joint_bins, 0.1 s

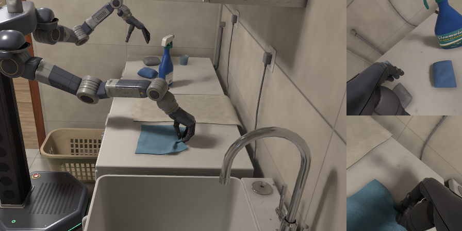R joints 3 72 36 33 -22 -65 -21, 743 -319 17, -1 0 -100, 100 -5 -1, 2, tips 15 32 125, 21 48 125, 4 49 125, -13 47 122, -28 49 109. L joints 68 77 -46 83 65 -93 1, 515 447 178, 0 0 -100, -100 0 0, 96, tips 15 12 123, 21 -106 124, 4 -106 125, -13 -107 122, -28 -104 102. Torso joints 499. Camera 620 -1495 744, 6 88 -47, 100 -4 5

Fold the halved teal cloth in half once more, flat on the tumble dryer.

119 116 134 155 138 130 117 0 128 128 128 128 128 128 128 128 128 128 128 128 128 128 128 128 128 128 128 128 128 128 255 128 128 128 128 128 128 128 128 128 128 128 128 128 128 128 128
